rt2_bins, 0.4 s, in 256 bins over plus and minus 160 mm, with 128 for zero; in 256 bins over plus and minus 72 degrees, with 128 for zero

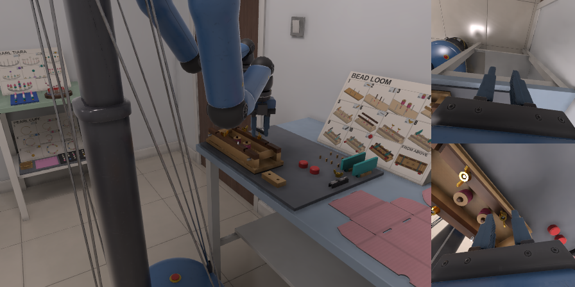R 400 25 100, 1 1 -100, 87 -49 0, 32. L 583 373 121, 0 0 -100, 100 -6 0, 29. Base. Camera -269 -829 515, 46 80 -39, 86 -51 -2

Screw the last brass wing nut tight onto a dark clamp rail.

0 137 106 141 127 128 135 216 128 128 128 128 128 128 176 128 128 128
